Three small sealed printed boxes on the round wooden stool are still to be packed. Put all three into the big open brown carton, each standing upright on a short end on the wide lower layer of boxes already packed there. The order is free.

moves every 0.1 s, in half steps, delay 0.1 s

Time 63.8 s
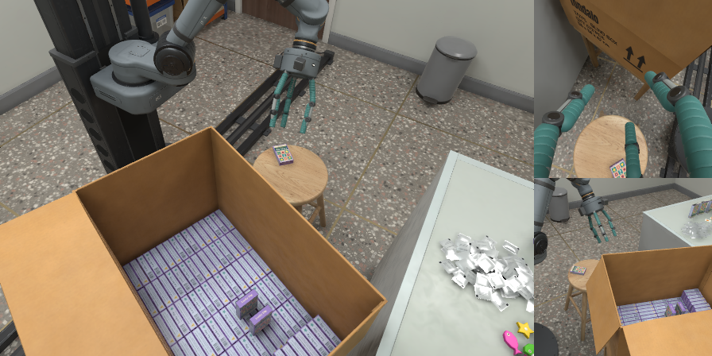C550 R519667437481578440423451460084e482581478

R514578595484462532500
R512578594484460530500
R509582594485458528500
R508582593484456525500
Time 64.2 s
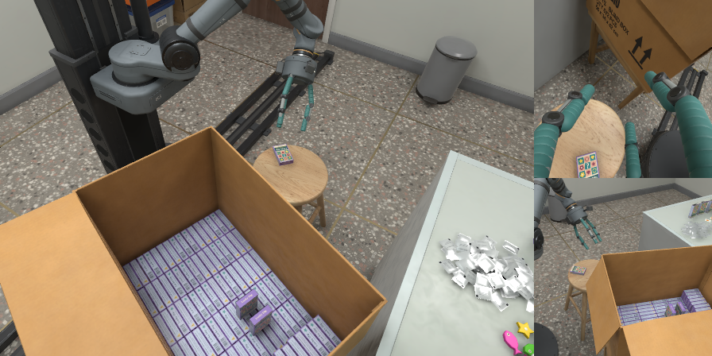C550 R522684457483564425451429450084e495595499

R505584590485456524500
R504588587486456522500
R505594583485454519500
R505598578486454517500
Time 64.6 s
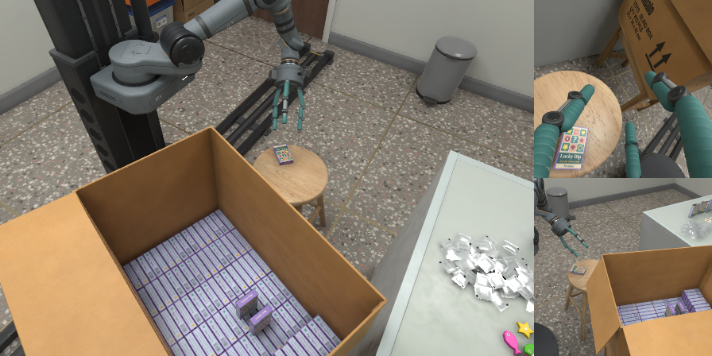C550 R523703477498551414483415450084e500613524

R502600567490458515500
R500600553491464511500
R503592531495474509500
R505574512498484503500
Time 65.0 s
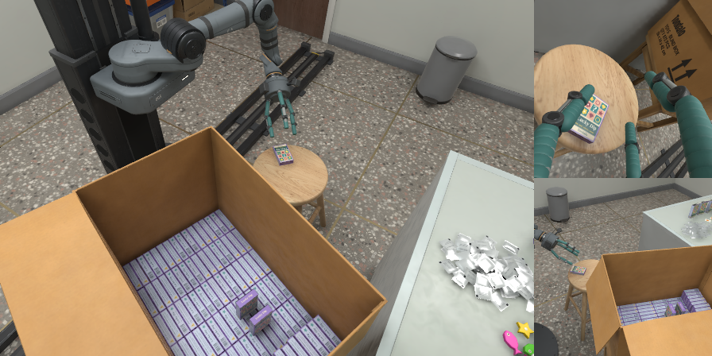C550 R523724491520543412507410458084e495637543

R503542499502492501500
R500514500
hold
hold
